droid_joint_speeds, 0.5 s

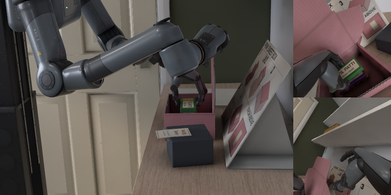R joints 9 12 24 102 96 -79 -45, 559 -215 288, 24 82 -52, 52 34 78, 46, tips 17 3 124, 27 88 125, 6 44 75, -13 40 67. L joints 23 16 -62 99 -8 -81 69, 487 -46 92, 0 0 -100, -100 2 0, 45, tips 17 -17 123, 26 -79 124, 6 -79 124, -15 -78 121. Torso joints 827. Base. Camera 494 -1453 506, -9 96 -27, 100 8 -5

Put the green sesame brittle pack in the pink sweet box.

[0.00, 0.00, 0.00, 0.00, 0.00, 0.00, 0.00, 0.52, 0.000, 0.000, 0.000, 0.000, 0.000, 0.000, 0.000, 0.000, 0.000, 0.000, 0.000, 0.000, -0.03, -0.01, -0.03, -0.13, -0.04, 0.13, 0.05, 0.68, 0.000, 0.000, 0.000, 0.000, 0.000, 0.000, 0.000, 0.000, 0.000, 0.000, 0.000, 0.000, 0.000, 0.000, 0.000, 0.000]
